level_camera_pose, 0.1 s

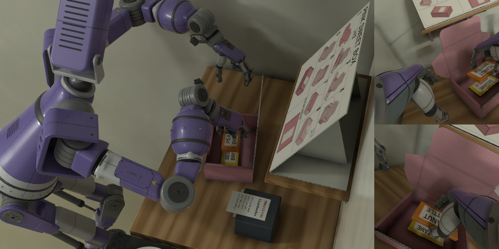R 85 1364 1234, 3 98 17, 99 0 -16, 51, tips 15 20 124, 23 87 127, 7 85 126, -10 43 55. L 104 1321 1429, 4 96 -29, -94 14 32, 79, tips 15 0 124, 23 -93 125, 6 -94 125, -10 -40 66. Base. Camera 2304, -3 73 68, 100 4 0
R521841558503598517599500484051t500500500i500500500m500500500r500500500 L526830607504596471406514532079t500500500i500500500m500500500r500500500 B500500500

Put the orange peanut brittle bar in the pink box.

R521844558503598517599500484036t500516497m500484497r500499501 L526830607504596471406514532078r500500499
